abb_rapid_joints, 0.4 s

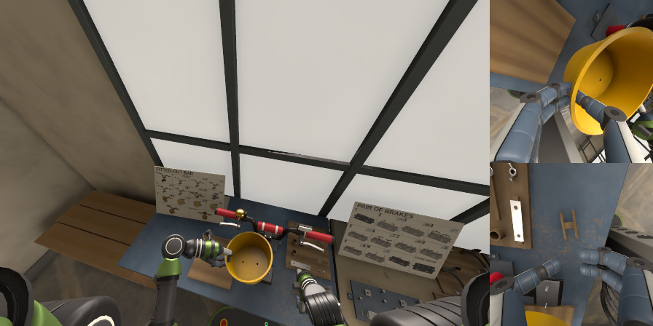R joints -10 -50 138 -10 -50 -165, 224 -212 893, -1 -1 -100, -100 3 1, 22, tips 0 -20 130, 12 19 131, -12 19 131. L joints 6 -23 126 68 -94 110, 319 77 951, -2 -47 -88, 20 -87 46, 0, tips 0 7 144, 12 -6 146, -12 -7 145. Torso joints 693. Base. Camera 112 0 1704, 72 1 -69, 1 -100 0
T_ROB_R: MoveAbsJ [-9.6,-50.2,138.2,-9.8,-49.7,-165.0], vmax, fine, tool0;
T_ROB_R: g_MoveTo 21.7;
T_ROB_R: Set_thumb [0.0,-20.0,129.6];
T_ROB_R: Set_index [11.5,18.8,130.7];
T_ROB_R: Set_middle [-11.5,18.9,130.6];
T_ROB_L: MoveAbsJ [5.7,-22.8,125.9,67.8,-93.9,109.7], vmax, fine, tool0;
T_ROB_L: g_MoveTo 0.0;
T_ROB_L: Set_thumb [0.0,7.2,143.8];
T_ROB_L: Set_index [11.5,-5.9,145.7];
T_ROB_L: Set_middle [-11.5,-7.1,145.4];
Set_torso [693.3];
Set_base [0.0,0.0,0.0];

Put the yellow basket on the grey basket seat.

T_ROB_R: g_MoveTo 22.1;
T_ROB_R: Set_thumb [0.0,-19.9,130.1];
T_ROB_R: Set_index [11.5,19.3,131.0];
T_ROB_R: Set_middle [-11.5,19.4,131.0];
T_ROB_L: MoveAbsJ [-8.8,-23.3,126.6,66.6,-86.7,106.0], vmax, fine, tool0;
T_ROB_L: Set_thumb [0.0,-21.8,124.7];
T_ROB_L: Set_index [11.5,21.0,129.7];
T_ROB_L: Set_middle [-11.5,18.1,131.3];
